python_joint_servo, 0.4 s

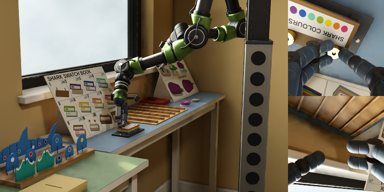R joints -37 -28 122 -51 -79 -62, 382 -132 1002, 50 15 -85, -39 92 -7, 27, tips 0 -22 129, 12 21 130, -12 22 130. L joints 5 4 66 -42 -72 -82, 456 321 807, -1 -1 -100, 2 100 -1, 6, tips 0 12 145, 12 -11 147, -12 -11 146. Torso joints 811. Base. Camera -15 2164 1270, 19 -97 -18, -98 -20 0
right.servo_j([-0.638, -0.492, 2.124, -0.884, -1.375, -1.086])
right.gripper.move(0.027)
right.move_thumb(0.000, -0.022, 0.129)
right.move_index(0.012, 0.021, 0.130)
right.move_middle(-0.012, 0.022, 0.130)
left.servo_j([0.083, 0.076, 1.154, -0.732, -1.249, -1.428])
left.gripper.move(0.006)
left.move_thumb(0.000, 0.012, 0.145)
left.move_index(0.012, -0.011, 0.147)
left.move_middle(-0.012, -0.011, 0.146)
torso.move(0.811)
base.move(0.000, 0.000, 0.000)

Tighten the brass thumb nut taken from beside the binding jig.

right.servo_j([-0.638, -0.491, 2.123, -0.883, -1.375, -1.087])
right.move_thumb(0.000, -0.023, 0.129)
right.move_index(0.012, 0.022, 0.130)
left.servo_j([0.155, -0.053, 1.298, -0.581, -0.735, -2.194])
left.gripper.move(0.000)
left.move_thumb(0.000, 0.002, 0.141)
left.move_index(0.012, -0.003, 0.144)
left.move_middle(-0.012, -0.004, 0.143)
